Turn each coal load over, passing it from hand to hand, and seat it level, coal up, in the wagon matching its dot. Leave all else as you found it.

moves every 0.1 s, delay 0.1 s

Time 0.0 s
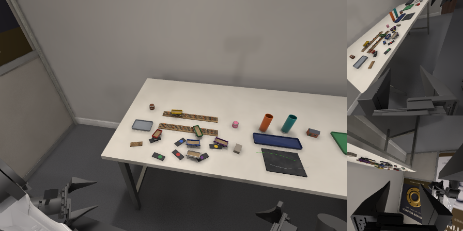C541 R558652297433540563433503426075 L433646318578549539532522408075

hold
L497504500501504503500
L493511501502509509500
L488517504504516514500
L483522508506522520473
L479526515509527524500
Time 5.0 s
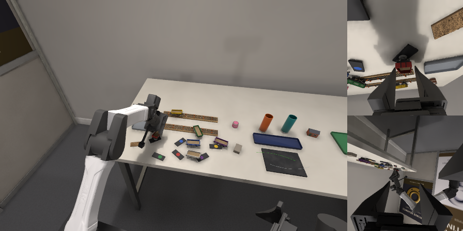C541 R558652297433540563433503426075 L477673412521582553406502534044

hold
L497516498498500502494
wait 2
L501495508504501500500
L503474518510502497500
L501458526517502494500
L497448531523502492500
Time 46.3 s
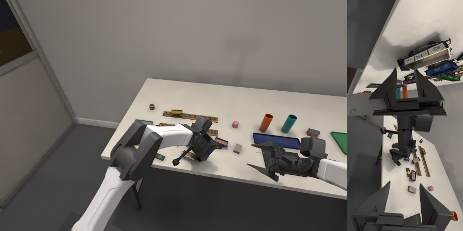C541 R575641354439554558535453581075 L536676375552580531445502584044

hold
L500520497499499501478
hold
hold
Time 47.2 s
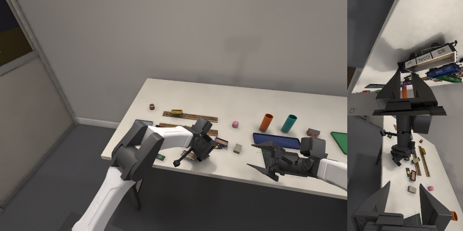C541 R575641354439554558535453581075 L537676376553578533445502584026

L535444508503491479500
R503486499508499498500 L551422509505488467500
R503486499 L567409508505485455500
L575403504504485446500
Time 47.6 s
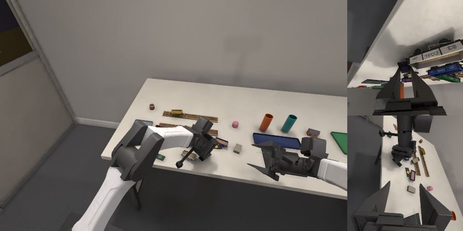C541 R575640354439554559534451580075 L541672377557574536439509579026

L572410494501487443500
L564425484497490443500
L551438475493493446500
L539444469491496449500
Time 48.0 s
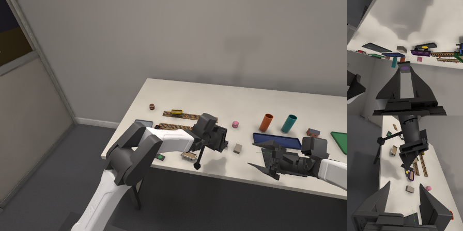C541 R576640355440553559534450580075 L559654375579540546440538570026

L529444467491499454500
L522443468492501458500
L515444472495503464500
L510447475496503470500
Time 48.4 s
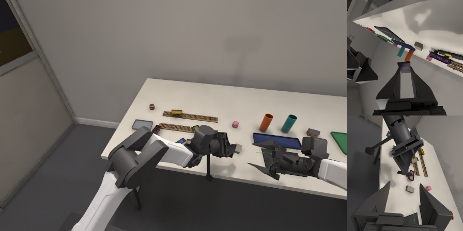C541 R576640355440553559534450580075 L564651367586521546451560563026

L507450479498504475500
L506454483500503480500
L505461487501503485500
L504469490502503490500
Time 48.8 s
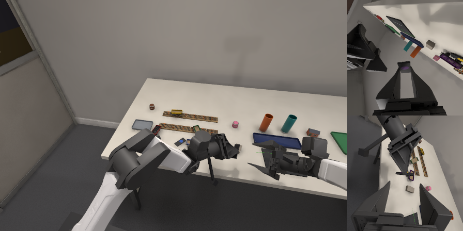C541 R576640355440553559534450580075 L565646363589508544463570561026

L502474491502502494500
hold
L501479493502502496500
hold
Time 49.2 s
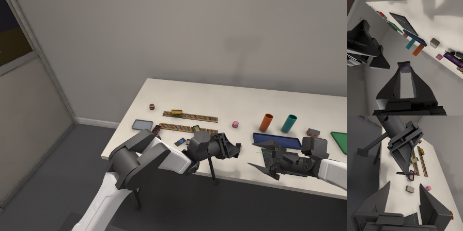C541 R576640355440553559534450580075 L566644362590505544466571561026

hold
R497504508501501499500
R493517517498502498500
R487524523
R485529527497502498500
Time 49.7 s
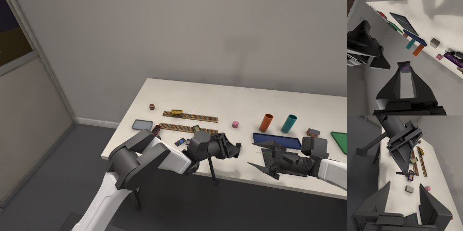C541 R575640355440553560534449579075 L566644362590505544466571561026

R484528526498501498500
R487520523
R493511521
R496506519502502498500
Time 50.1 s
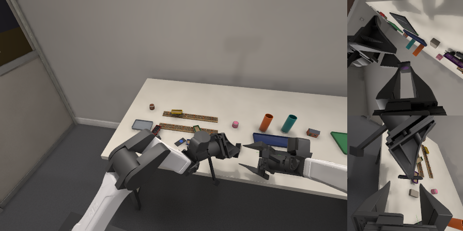C541 R569649360439556556533453582075 L566644362590505544466571561026

R498505516
R499505512
hold
R500505508
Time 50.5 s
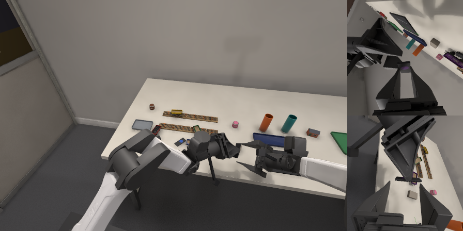C541 R568649362440555557533452581075 L566644362590505544466571561026

hold
hold
R499491509503501499500
R499479510504502500500
R498476510505502500500
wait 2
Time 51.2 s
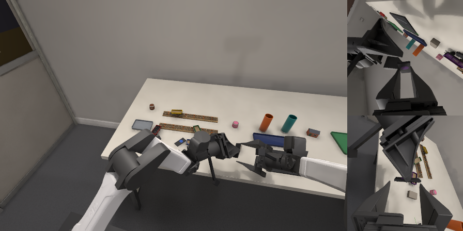C541 R568648362440555558534452581075 L566644362590505544466571561026

hold
R500478509506501498500
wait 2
R500478506504501498500
R499478504502501499500
R499478503
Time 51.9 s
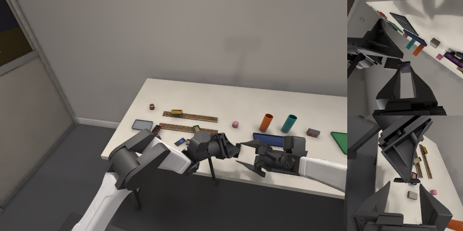C541 R568648363440555558535453581075 L566644362590505544466571561026

R499479503501501499500
hold
hold
hold
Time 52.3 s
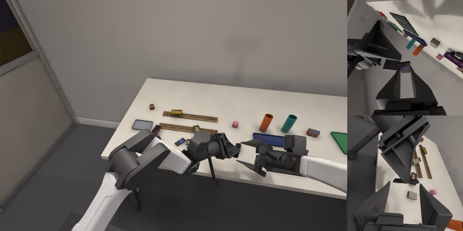C541 R568647362439555557535454582075 L566644362590505544466571561026

R499483504502501499482
hold
hold
hold
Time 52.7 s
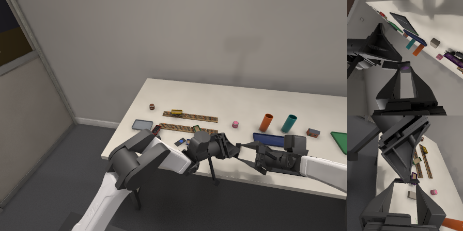C541 R568647362439556557535455582057 L566644362590505544466571561026

hold
hold
R499482505503501498518
hold
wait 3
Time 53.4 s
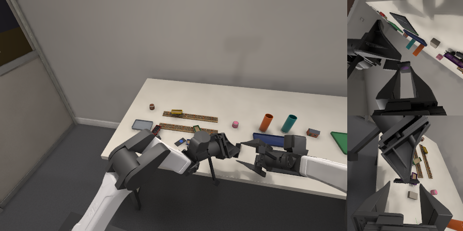C541 R567647362440556557535455582075 L566644362590505544466571561026

hold
R501493502503497499500
R501501500503494500500
R501502501504493500500
R501503501504492500500
R500505501
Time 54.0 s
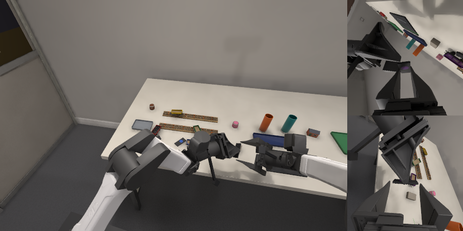C541 R568646363439555557533452581075 L566644362590505544466571561026

R501506501500496501500
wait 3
R502500501
R504499500
hold
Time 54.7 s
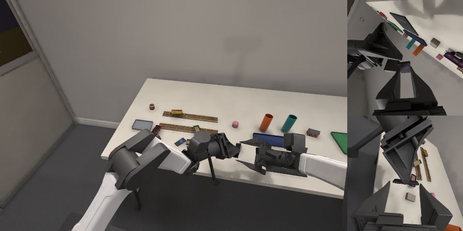C541 R568647363438555556530451582075 L566644362590505544466571561026

hold
hold
hold
hold
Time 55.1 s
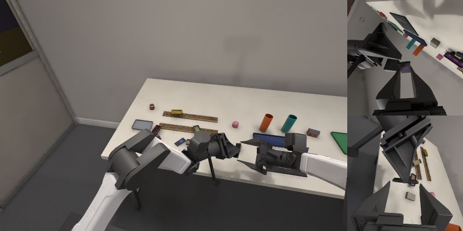C541 R569647363438555556530451582075 L566644362590505544466571561026

R500498501500497503500
R500497500
hold
hold
hold
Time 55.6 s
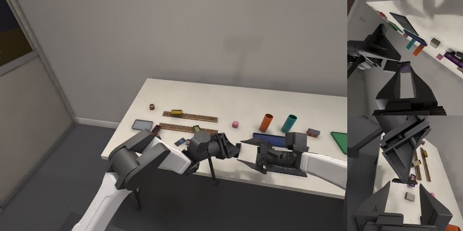C541 R568646363437554555529450582075 L566644362590505544466571561026

R501501500
hold
hold
R501501500499498502482
hold
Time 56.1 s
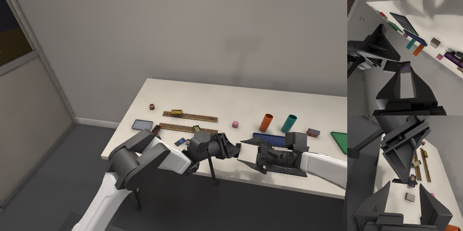C541 R568646362436554555529451582062 L566644362590505544466571561026

hold
R502501501500499502493
hold
R502501501500499502504
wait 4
L501482494502502497518
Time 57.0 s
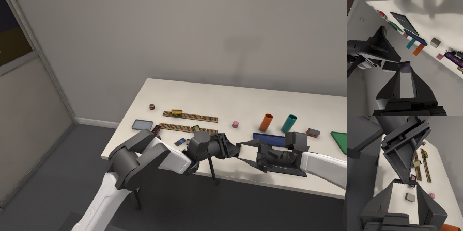C541 R568645362436554555529451582061 L566643362590505544466572561026

hold
hold
hold
R509503502500499497500 L495480492502502496500
R523506503500500489500 L484478490503502495500
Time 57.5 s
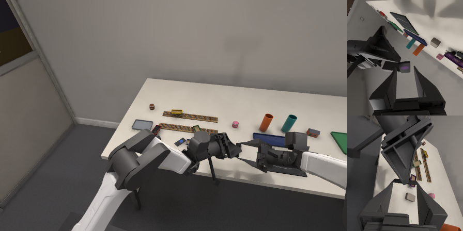C541 R568645362436554555529451582061 L566643362590505544466572561044

R527511508501499481500 L470477491503500495500
R521519517502498473500 L459477497503498495500
R508528524503496466500 L454476508503496495500
R493536527503493462500 L453475523504493495500
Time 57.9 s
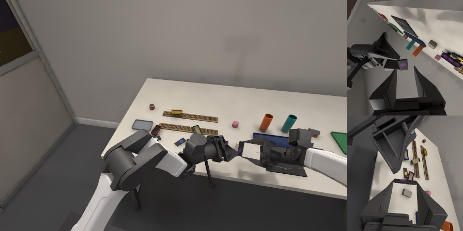C541 R573644365443560557522444580061 L559644360589506545465572560044

R484540530503491458500 L456477532504491495500
R479539532503489455500 L459479535503491496500
R484535534505489453500 L462481535503491496500
R491533534505489451500 L464482535503491497500
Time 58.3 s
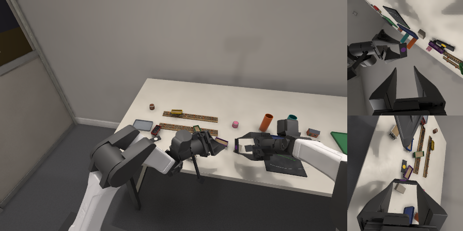C541 R568650373458571557499437578061 L547643368585505552461572558044

R498531531505489451500 L463482534503491497500
R502530528504490451500 L463482534503491497500
R503528524503490451500 L462482533503491497500
R503526519501490453500 L461482533503491497500
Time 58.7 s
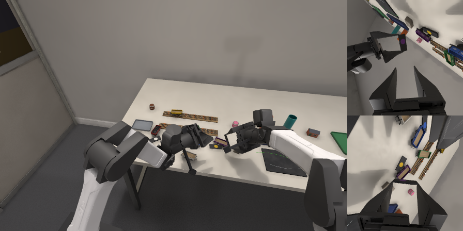C541 R562655383482577561466437570061 L537642379580505560455571554044

R502521516500491454500 L459482533503491497500
R503517514500491456500 L458482531503491497500
R504513512499493458500 L460482528503491497500
R505510510499494460500 L466483522503492497500
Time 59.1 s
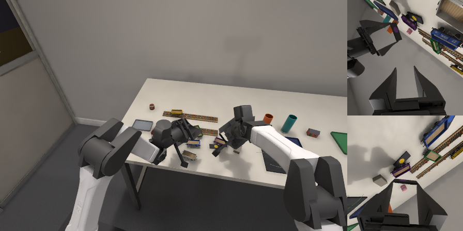C541 R559658390508576565436454561061 L524642390572505569449571548044

R504508509499495462500 L473483516503494497500
R501507509499495465500 L479483511503495497500
R498507509500496469500 L484484507
R496508511502497474500 L489484504
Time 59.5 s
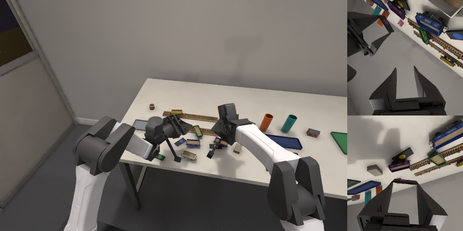C541 R557658394524570568423471557061 L516642396567505574446571545044

R498515507501498479500 L492483502
R503527499498499482500
R506530497497500486500
R506527496497500491500
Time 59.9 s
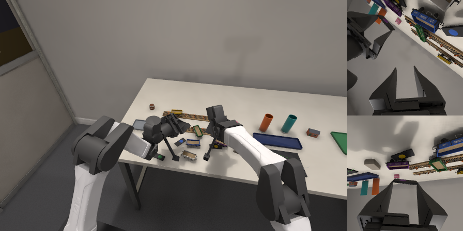C541 R554660395534563569416488553061 L514642397566505575445571544044

R504523496
R503521496
R502518497498501497500
hold
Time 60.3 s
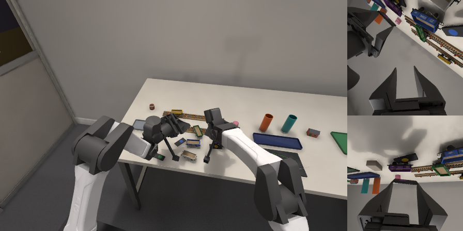C541 R555662395537563569416491553061 L514642397566505575445571544044

hold
R497499504504498500500
R493485509508496502500
R493487507508495502500
R495489506507495502500
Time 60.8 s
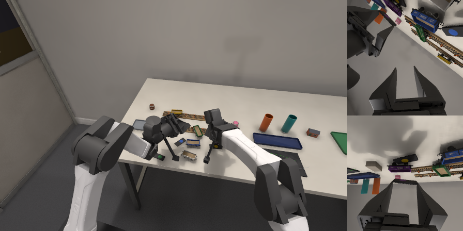C541 R555664395537562569416491553061 L514642397566505575445571544044

R500486507
R506483509507497502500
R509480510507498502500
R510479510507499502500
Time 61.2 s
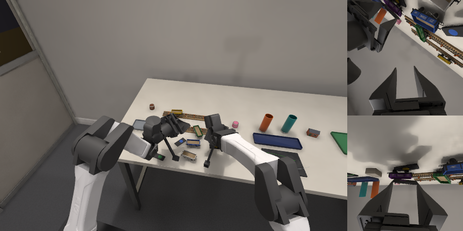C541 R556668394535562570414491551061 L514642397566505575445571544044

hold
hold
hold
R499476507
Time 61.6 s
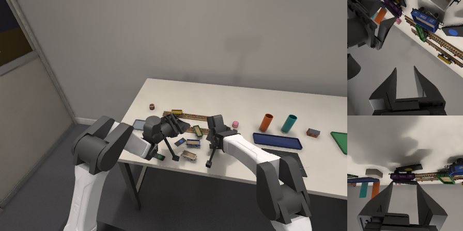C541 R559669395536561571415490552061 L514642397566505575445571544044

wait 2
R501493506502498501500
R503508507500498501500
R505511508
R507512509
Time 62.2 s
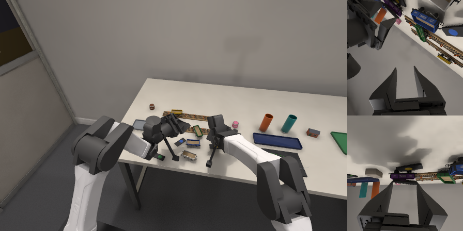C541 R559669395535561571415490551061 L514642397566505575445571544044

R508512509500499500500
R508511509
R507510508
R506508508
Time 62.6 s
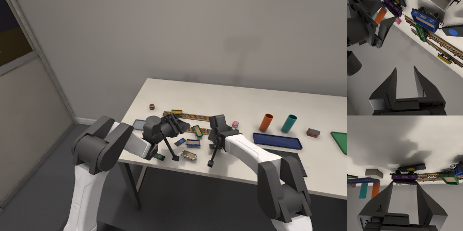C541 R561670396535562570415490551061 L514642397566505575445571544044

R505507508
R505506509
hold
hold
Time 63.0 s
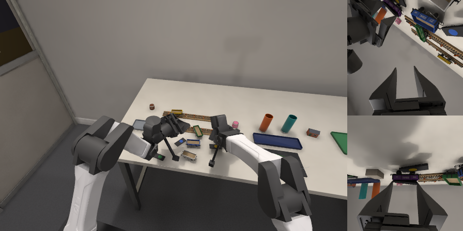C541 R562670397535562570415490551061 L514642397566505575445571544044

hold
hold
hold
R500500500500500500500
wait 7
R501500500500500500510
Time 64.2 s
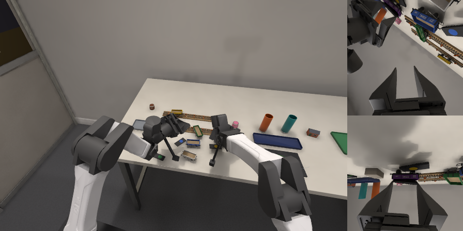C541 R562670397535561571415490551061 L514642397566505575445571544044

R501500500500500500508
hold
hold
R500496500
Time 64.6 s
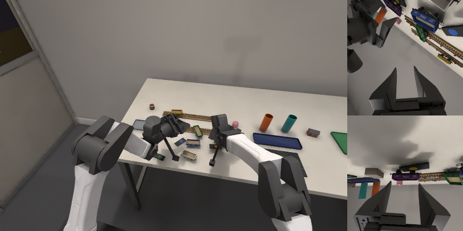C541 R562670397535561571415490551069 L514642397566505575445571544044

R501480501501499500500
R501463501502499501500
R501453501
R500445503503499501500
R500443506506499501500
R499447509
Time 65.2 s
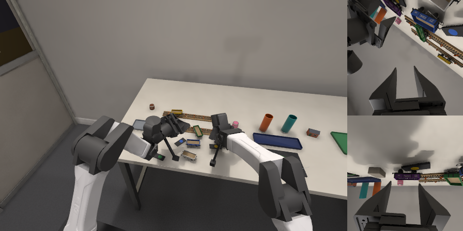C541 R563668396535563569414492551069 L514642397566505575445571544044

R500458507
hold
R501476503503499501500
hold
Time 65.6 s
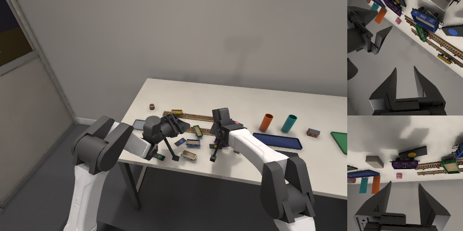C541 R562661398535561571415489551069 L514642397566505575445571544044

hold
R494479503503491500503 L500493502507502502484
R488480504504483500500 L502502504511504508500
R483483500503476498500 L503505505515506512500
R479486496502471497500 L504507506518507514500
